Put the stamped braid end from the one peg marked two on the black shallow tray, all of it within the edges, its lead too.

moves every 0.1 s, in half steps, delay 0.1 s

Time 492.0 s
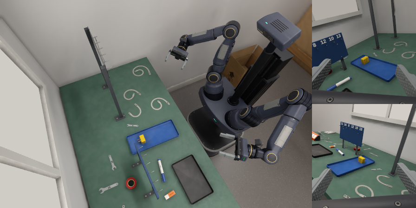C560 R531729458460507408410476537110e618686491 L585729324405507529530530591110e677687365

hold
R500498500 L502496500
R500490500e500492500 L502490500e500492500
R502482500e500482500 L500482500e500482500
R502474502e500472500 L500474500e498472498
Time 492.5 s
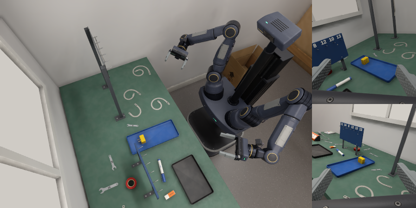C560 R531728458460507408410476537110e618685491 L585728324405507529530530591110e677687365

R502466502e498466500 L500468502e500466500
R500458500e500460500 L502458502e500460500
R500452500e502458500 L502450500e502458502
R502448502e506458498 L502446500e504458504
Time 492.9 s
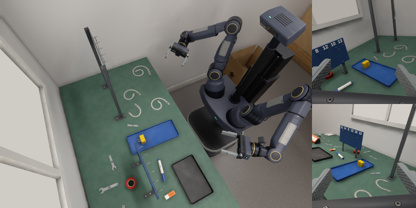C560 R531720458460507408410476537110e619678491 L585720324405507529530530591110e677680365

R502450502e504458498 L500450500e502458504
R502454500e502458500 L500456500e500458500
R500458500e500458500 L500460500e500458498
R500458500e498458500 L502458502e500458500
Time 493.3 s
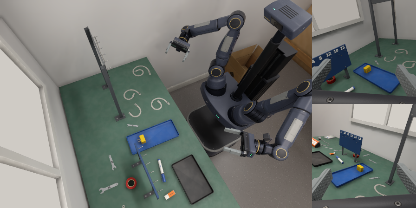C560 R531709458460507408410476537110e619669491 L584709324405507529530530591110e678671366

R500458500e500458500 L502458500e500458500
R502460500e500460500 L502460500e500458500
R502456500e500458500 L500456500e500458500
R502460502e500458500 L500458502e500458500
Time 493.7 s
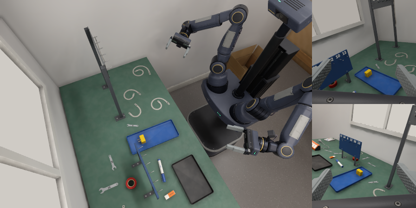C560 R531701458460507408410476537110e619660491 L585701324405507529530530591110e678661366

R500456502e500458500 L500456502e500458500
R500458500e500460500 L502460500e500460500
R500458500e500460500 L502460500e500460500
R502460500e500458500 L502460500e498458500
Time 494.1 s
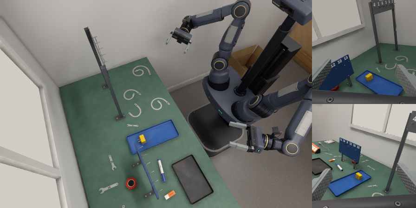C560 R531691458460507408410476537110e619651491 L585692324405507529530530591110e678653366

R502458500e500458500 L500458500e500458500
R502458502e500458500 L500458500e500458498
R500458502e500458500 L502456502e500458500
R500462500e498458502 L502460502e500458500
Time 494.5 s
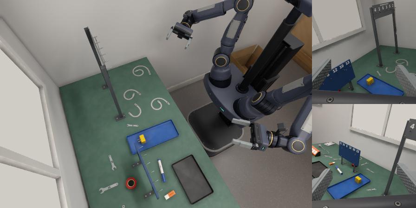C560 R531682458460507408410476537110e619642491 L584683324405507529530530591110e678644366

R502456500e500458500 L502456500e500458500
R502456500e500458500 L500456500e500458500
R502456500e500458500 L502456500e500458500
R500458502e498458500 L502458502e500458500
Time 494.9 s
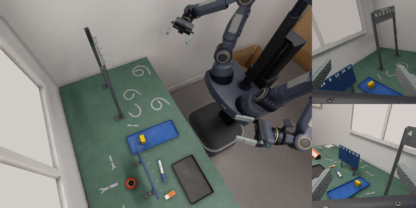C560 R531673458460507408410476537110e619633491 L584673324405507529530530591110e678635366

R500458502e498458500 L500458500e500458500
R502458500e500458500 L500458500e500458500
R502458500e500458500 L502458500e500458500
R502458500e500458500 L502458500e500458500
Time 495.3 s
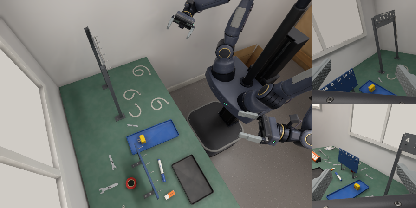C560 R531664458460507408410476537110e619624491 L584664324405507529530530591110e678625366

R500462502e498460502 L502462502e498460498
R500468500e494460502 L500470502e496460496
R502478500e494468502 L500478500e496468494
R502486500e498482502 L500486500e498482498
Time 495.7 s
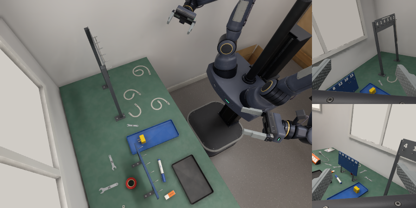C560 R531657458460507408410475537110e619615491 L584657324405507529530530591110e677617365

Re500494500
hold
hold
B502501500
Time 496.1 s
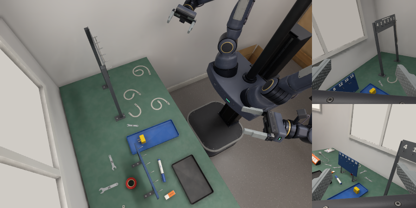C560 R531656458460507408410476537110e618613491 L584656324405507529530530591110e677614365

B510505500
B524512500
B537518500
B546522501
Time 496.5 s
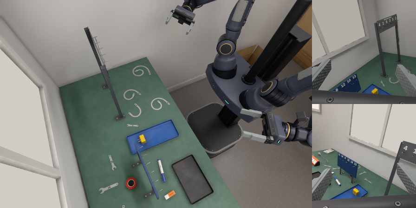C560 R527656453460507408410475537110e615613487 L581656319405507529530531590110e674614361

B546523501
B544522500
B534516500
B522510500
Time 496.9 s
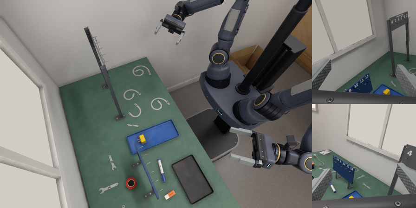C560 R513656434461507408410476537110e602613469 L567656300405507529530530591110e661614343

hold
hold
hold
hold
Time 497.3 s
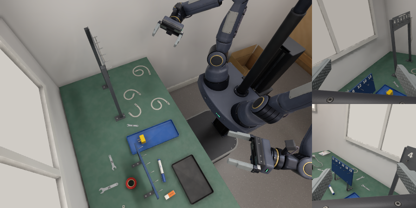C560 R512656432460507408410475537110e599613464 L566656298405507529530530591110e657614339

hold
hold
hold
R484500507502504496496
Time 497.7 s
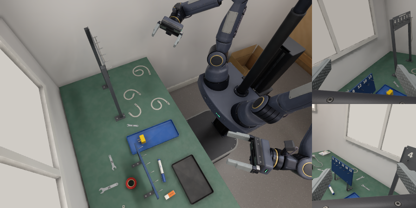C560 R511656431461507408410476537110e599613465 L565656298405507529530530591110e657614339

R463500514504510492486
R438502522507518486500
R420504529507524482476
R408504532509526481500
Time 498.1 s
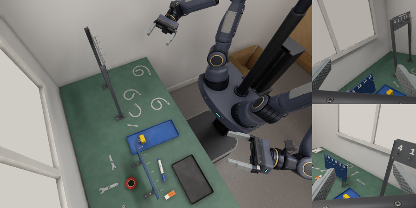C560 R501656435453514413412481544090e596613465 L565656298405507529530530591110e657614339

R402504536509528481489
R402502536509528479500
R404502536511528479490
R403502538511530479500
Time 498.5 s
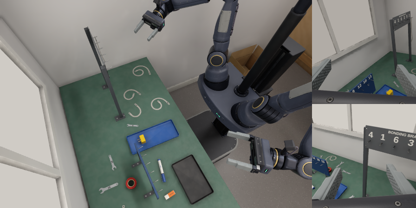C560 R480658442440528425420491560068e587614468 L565656298405507529530530591110e657614339

R403504538511530479489
R403504538511530481500
R404502536509528481490
R403502538509530479500
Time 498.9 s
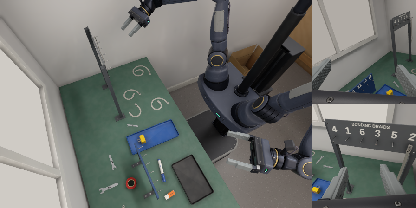C560 R459659451432544441434497575047e576616472 L565656298405507529530530591110e657614339

R405504538511530479492
R414502535511528481500
R424502531509524485496
R442500524507518488500
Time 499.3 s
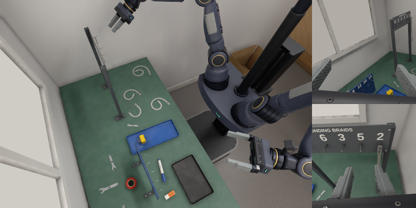C560 R439660458430558459449500586032e560622473 L565656298405507529530530591110e657614339

R463500516504512492500
R486498507502506496500
hold
R502498500
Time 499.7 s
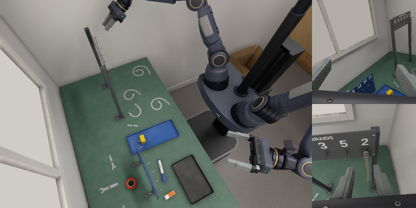C560 R432660461430563466456500590032e551626471 L565656298405507529530530591110e657614339

R502498500
R500500500
R492508497
R482516493
R471526488
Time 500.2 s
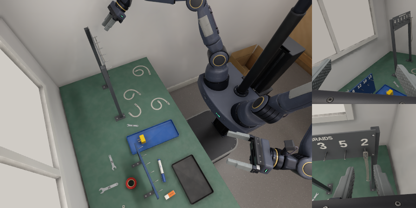C560 R431661461430563466456500590032e550626470 L565656298405507529530530591110e657614339

R465534486
R461538485
R463536486
R469530486
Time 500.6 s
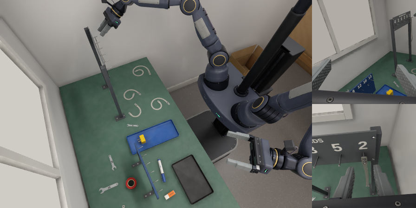C560 R423668458430563465456500590032e542631469 L565656298405507529530530591110e657614339

R475524488500502502497
R481516491
R486512493
R494506496
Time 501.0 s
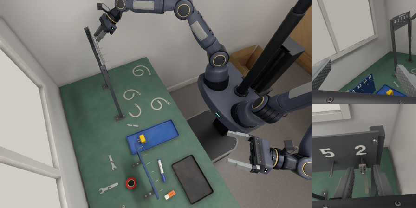C560 R417674456430563466456500590029e536636468 L565656298405507529530530591110e657614339

hold
hold
R504496500500500500471
hold
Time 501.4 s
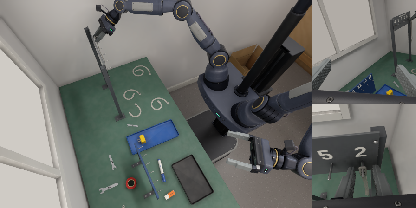C560 R416675455430563466456500590029e535637467 L565656298405507529530530591110e657614339

hold
R502498500
hold
hold
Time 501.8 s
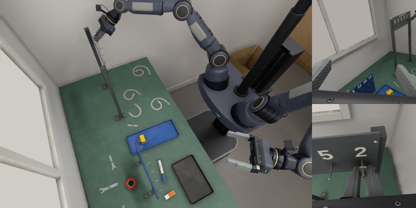C560 R416675455430563466456500590012e535637467 L565656298405507529530530591110e657614339

hold
hold
R504496500
hold
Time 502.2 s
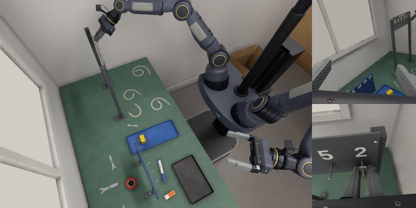C560 R416675455430563466456500590012e535637467 L565656298405507529530530591110e657614339

R504496500
hold
hold
R516496507
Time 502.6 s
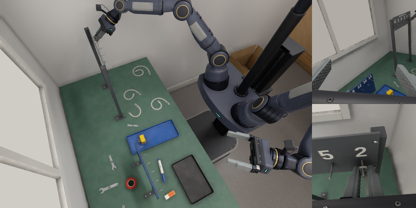C560 R416675455430563466456500590012e535636467 L565656298405507529530530591110e657614339

R527494514
R537490516
R543492513502498500500
R548496497502496500500
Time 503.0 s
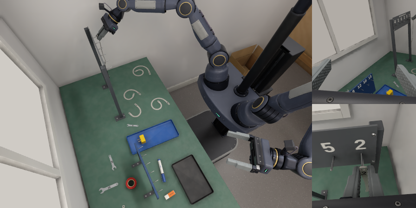C560 R420674457430563466457500590012e540633469 L565656298405507529530530591110e657614339

R554502477500494498500
R557508454500492498500
R556514435500490500500
R559518424500488500500
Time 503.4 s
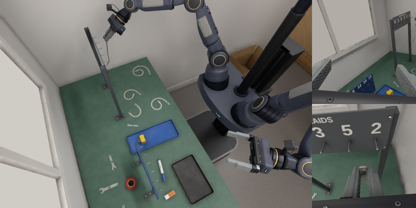C560 R431675453431563464453500588012e549626470 L565656298405507529530530591110e657614339

R565520416500488498500
R568522412502488498500
R566520414502486498500
R566520414500486498500
